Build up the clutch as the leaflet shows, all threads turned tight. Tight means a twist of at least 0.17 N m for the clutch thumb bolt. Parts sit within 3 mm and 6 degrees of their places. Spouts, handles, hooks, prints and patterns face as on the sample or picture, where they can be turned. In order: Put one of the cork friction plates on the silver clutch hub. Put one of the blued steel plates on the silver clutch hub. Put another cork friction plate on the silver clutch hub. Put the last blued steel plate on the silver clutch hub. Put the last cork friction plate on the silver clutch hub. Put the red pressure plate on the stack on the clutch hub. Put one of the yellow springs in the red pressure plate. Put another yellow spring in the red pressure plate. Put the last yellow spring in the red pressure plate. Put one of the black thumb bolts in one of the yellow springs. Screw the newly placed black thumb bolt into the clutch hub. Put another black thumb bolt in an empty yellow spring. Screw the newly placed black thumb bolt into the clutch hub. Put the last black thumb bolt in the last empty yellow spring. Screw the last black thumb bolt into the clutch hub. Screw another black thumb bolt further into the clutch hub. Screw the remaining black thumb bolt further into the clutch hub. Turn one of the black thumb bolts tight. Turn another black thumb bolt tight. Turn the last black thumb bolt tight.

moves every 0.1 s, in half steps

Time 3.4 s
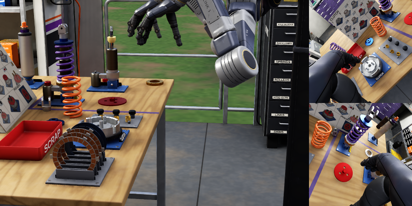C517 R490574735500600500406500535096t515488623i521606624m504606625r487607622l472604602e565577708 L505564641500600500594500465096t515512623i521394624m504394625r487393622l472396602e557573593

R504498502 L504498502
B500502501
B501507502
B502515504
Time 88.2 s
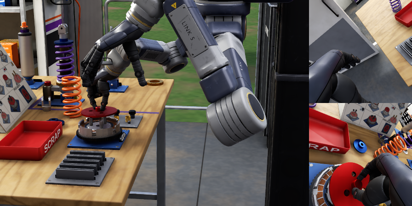C517 R455618648500600500421500561007t516532624i516563626m507545563r490542556l478541551e515588696 L480564520500600500599500486096t515512623i521394624m504394625r487393622l472396602e541574485

R502502484e490502487
R502500494e496500494
R502500501500502500500e498500499
hold
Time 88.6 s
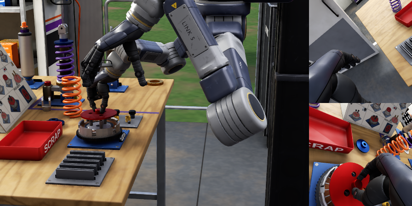C517 R455619645500600500421500561007t516532624i516563626m507545563r490542556l478541551e514589694 L480564520500600500599500486096t515512623i521394624m504394625r487393622l472396602e541574484

hold
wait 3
R503498503
hold
hold
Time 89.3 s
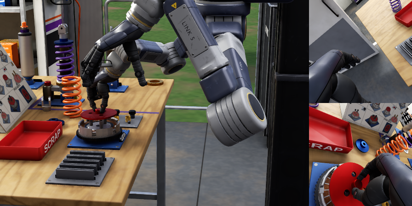C517 R455619646500600500421500562007t516532624i516563626m507545563r490542556l478541551e514589695 L480564520500600500599500486096t515512623i521394624m504394625r487393622l472396602e541574484

hold
R502500501
R502502501499500502500
R502504501500500504500
R503506499502500505500
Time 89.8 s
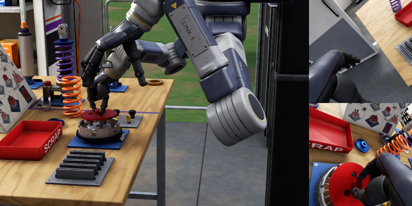C517 R455620646499600500421499562007t516532624i516563626m507545563r490542556l478541551e515589695 L480564520500600500599500486096t515512623i521394624m504394625r487393622l472396602e541574484

R503508499
R502508501501502503500
R502508501501502503500
R502508501
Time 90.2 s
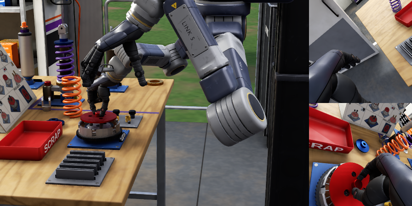C517 R454622645497600501422496562007t516532624i516563626m507545563r490542556l478541551e516590694 L480564520500600500599500486096t515512623i521394624m504394625r487393622l472396602e541574484

R502508501
R502508501
R502508501
R502508501
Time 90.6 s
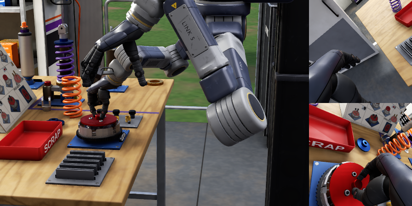C517 R454624645497600502422496562007t516532624i516563626m507545563r490542556l478541551e516591694 L480564520500600500599500486096t515512623i521394624m504394625r487393622l472396602e541574484

R504508502
R504510502
R502510501
R502508501
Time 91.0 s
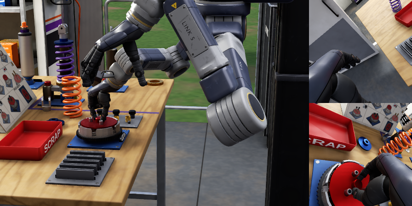C517 R455627645496600502422496562007t516532624i516563626m507545563r490542556l478541551e517592694 L480564520500600500599500486096t515512623i521394624m504394625r487393622l472396602e541574484

R502508501t501506498i501493498
R501508503t501500500i500499500
R501504503t500499500i500502500
R502500501t500498500i500503500
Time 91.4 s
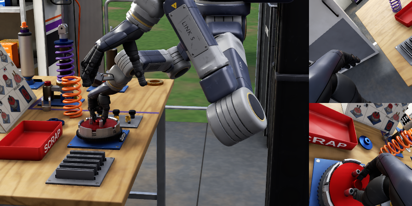C517 R454628645496600502422496562009t516530624i516564626m507545563r490542556l478541551e518592694 L480564520500600500599500486096t515512623i521394624m504394625r487393622l472396602e541574484

Rt500497500i500504500
R502500501t500497500
Rt500497500
hold
Rt501498500
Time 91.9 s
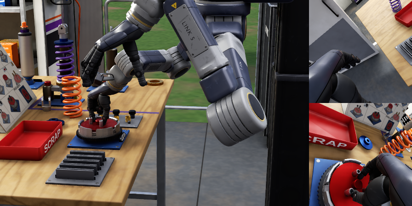C517 R454629645496600502422496562015t515527624i516568626m507545563r490542556l478541551e518593694 L480564520500600500599500486096t515512623i521394624m504394625r487393622l472396602e541574484

hold
hold
R502492501500496500500
R501482503500494500500t501500500e495488511
R503472510500490500500e499484519
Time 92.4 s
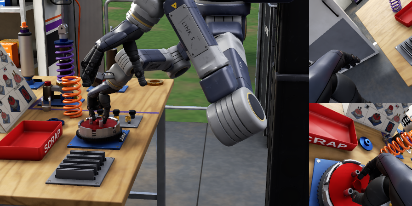C517 R454627646496600501420496560016t516526624i516568626m507545563r490542556l478541551e518591695 L480564520500600500599500486096t515512623i521394624m504394625r487393622l472396602e541574484

R503468519498484499500t500498500i500502500m500499502r500499502l500499502e508482529
R499466539498480499500m500499506r500499504
R499470560501478498500t499498500m500498507r500499503l500498505
R499480582501478498500m500499507r500499506
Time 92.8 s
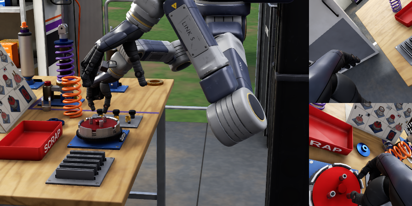C517 R454620653497600501413497548017t516524624i516570626m507543568r490541559l478540554e523587704 L480564520500600500599500486096t515512623i521394624m504394625r487393622l472396602e541574484

R498492594499478497500m499500505e574476561
R496504598499476497500m499501504r500499504l501500502e579474556
R497518596498476499500r500500502l501500502e579478543
R497532587498478499500r500500502e571484532
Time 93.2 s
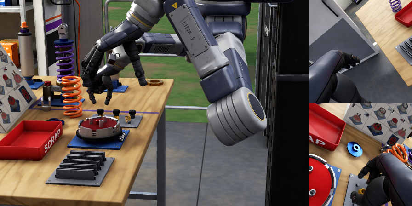C517 R453621674499600500405499532018t515524624i516571626m506543574r490540564l479539557e540582716 L480564520500600500599500486096t515512623i521394624m504394625r487393622l472396602e541574484

R497542575501478498500l500500502e556486521
R501544556501478498500i499499499e540490512
R500540541500482500500e529494508
R500530522500488500500e514498503
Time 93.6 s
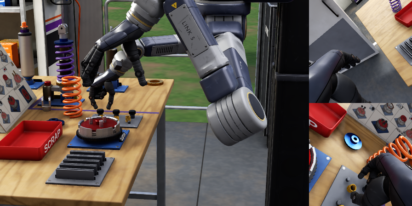C517 R452630688500600500401500517018t515524624i515570625m506544574r490540566l478539559e550580719 L480564521500600500599500486096t515512623i521394624m504394625r487393622l472396602e541574485

R501518507500492500500e504500502
R502508501e502500501
hold
hold
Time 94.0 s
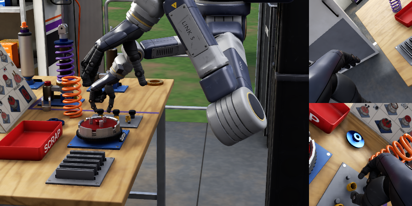C517 R452633689500600500401500513018t515524624i515570625m506544574r490540566l478539559e550580719 L480564520500600500599500486096t515512623i521394624m504394625r487393622l472396602e541574484

hold
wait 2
R502498496
hold
hold
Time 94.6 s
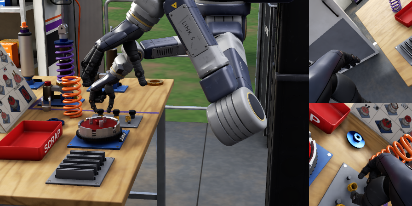C517 R452633688500600500401500513018t515524624i515570625m506544574r490540566l478539559e550580719 L480564520500600500599500486096t515512623i521394624m504394625r487393622l472396602e541574484

hold
R502506501
R502512501
R501518503
R501522503
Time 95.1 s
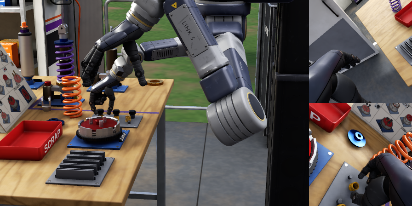C517 R452635688500600500401500513018t515524624i515570625m506544574r490540566l478539559e550581718 L480564520500600500599500486096t515512623i521394624m504394625r487393622l472396602e541574484

R502522501
R503516499
hold
hold
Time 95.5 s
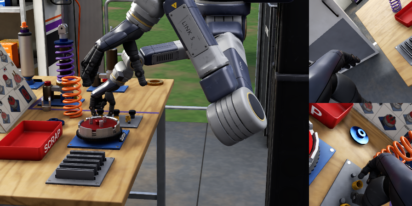C517 R452639688500600500401500513018t515524624i515570625m506544574r490540566l478539559e551583717 L480564520500600500599500486096t515512623i521394624m504394625r487393622l472396602e541574484

hold
Rt500504500i500497500
hold
Ri500497500
Rt500503500i500496500
